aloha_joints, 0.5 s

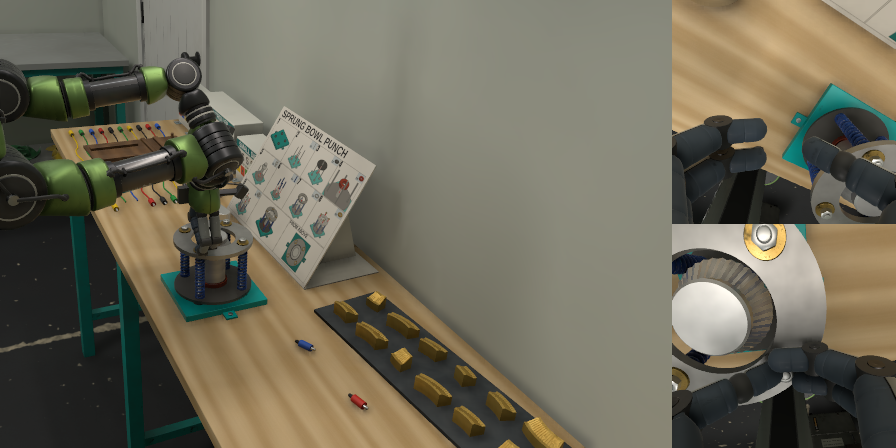R joints -10 13 82 39 -87 102, 543 -68 133, 0 -1 -100, -2 -100 1, 0, tips 0 -10 128, 12 -1 126, -12 13 132. L joints -4 20 78 35 -79 116, 618 125 164, 0 0 -100, 41 -91 0, 24, tips 0 21 129, 12 -20 131, -12 -19 130. Torso joints 838. Base. Camera 148 -1189 783, 47 77 -44, 87 -48 9
[-0.063, 0.346, 1.359, 0.617, -1.374, 2.033, 0.19, 0.000, 0.021, 0.129, 0.012, -0.020, 0.131, -0.012, -0.019, 0.130, -0.180, 0.231, 1.434, 0.673, -1.515, 1.788, 0.00, 0.000, -0.010, 0.128, 0.012, -0.001, 0.126, -0.012, 0.013, 0.132, 0.838, 0.000, 0.000, 0.000]

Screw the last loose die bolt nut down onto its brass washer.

[-0.063, 0.347, 1.359, 0.616, -1.373, 2.033, 0.19, 0.000, 0.021, 0.129, 0.012, -0.020, 0.130, -0.012, -0.020, 0.130, -0.278, 0.076, 1.626, 0.187, -1.025, 2.846, 0.00, 0.000, 0.005, 0.118, 0.012, -0.005, 0.123, -0.012, -0.006, 0.120, 0.838, 0.000, 0.000, 0.000]
